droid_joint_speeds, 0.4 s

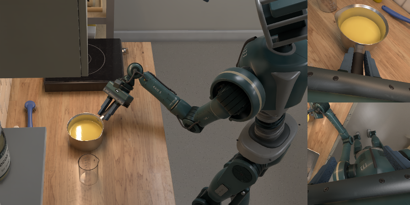R joints 156 -4 -99 54 -26 116 -112, 285 51 566, 0 0 -100, 0 -100 0, 110. L joints 26 -11 10 94 -64 -95 58, 483 387 68, 6 77 -64, 100 -8 -1, 25. Torso joints 483. Camera -389 1318 1468, 40 -57 -72, -77 -63 7

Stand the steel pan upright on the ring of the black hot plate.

[0.00, 0.00, 0.00, 0.00, 0.00, 0.00, 0.00, 0.00, 0.24, 0.07, 0.04, 0.18, -0.09, -0.21, -0.33, 1.00, 0.000]
